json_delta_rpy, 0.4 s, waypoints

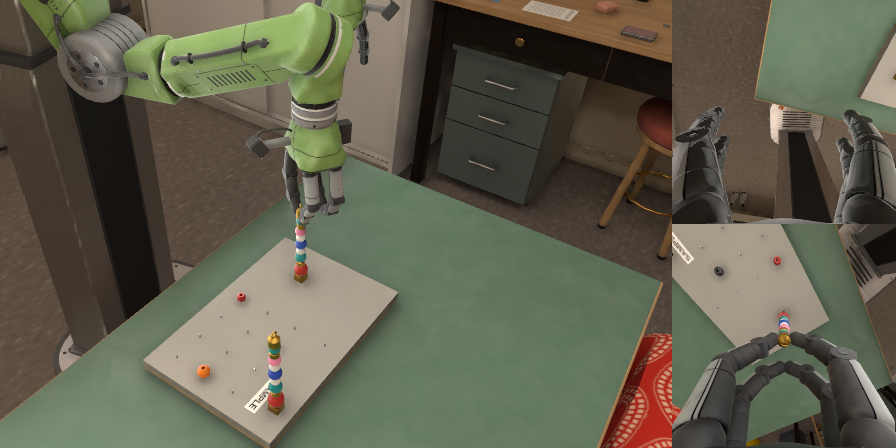R 436 -178 154, 0 0 -100, -70 71 0, 9, tips 18 -12 147, 18 13 147, -18 7 144, -18 -6 144. L 372 111 223, 0 0 -100, 0 -100 0, 126, tips 18 74 147, 18 -74 147, -18 -74 147, -18 74 147. Base. Camera 699 -861 726, -24 73 -63, 94 34 4

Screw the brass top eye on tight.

{"right": {"position": {"x": 4.7, "y": -15.5, "z": 0.3}, "rotation": {"roll": -0.3, "pitch": 0.1, "yaw": -55.1}, "grip": 0.00, "thumb": {"thumb_x": 0.1, "thumb_y": 9.5, "thumb_z": -3.9}, "index": {"index_x": 0.0, "index_y": -13.8, "index_z": -5.8}, "middle": {"middle_x": 0.0, "middle_y": -4.1, "middle_z": -1.7}, "ring": {"ring_x": 0.0, "ring_y": 3.9, "ring_z": -1.7}}, "left": {"position": {"x": 0.1, "y": 0.1, "z": -0.1}}, "base": {"forward": -0.2, "left": 0.1, "turn_left": 0.0}}
